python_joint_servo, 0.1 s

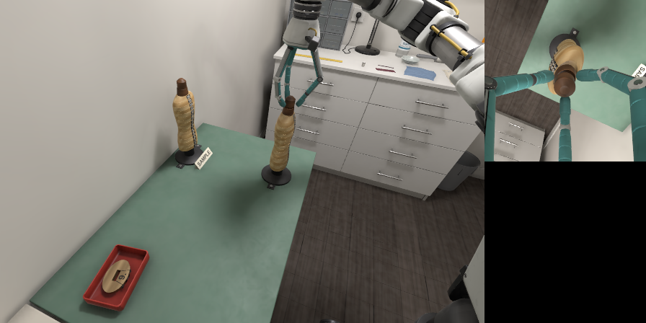R joints 126 80 -105 105 -80 106 -148, 416 -403 282, 0 0 -100, 99 -11 0, 34, tips 0 -24 199, 20 12 200, -20 11 199. Torso joints 339. Base. Camera 376 253 604, 18 -74 -65, -96 -28 5
arm.servo_j([2.195, 1.392, -1.831, 1.827, -1.395, 1.844, -2.584])
arm.gripper.move(0.034)
arm.move_thumb(0.000, -0.024, 0.199)
arm.move_index(0.020, 0.012, 0.200)
arm.move_middle(-0.020, 0.011, 0.199)
torso.move(0.339)
base.move(0.000, 0.000, 0.000)

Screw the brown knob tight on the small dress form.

arm.servo_j([2.194, 1.392, -1.830, 1.829, -1.394, 1.843, -2.589])
arm.gripper.move(0.031)
arm.move_thumb(0.000, -0.022, 0.199)
arm.move_index(0.017, 0.010, 0.200)
arm.move_middle(-0.018, 0.010, 0.199)
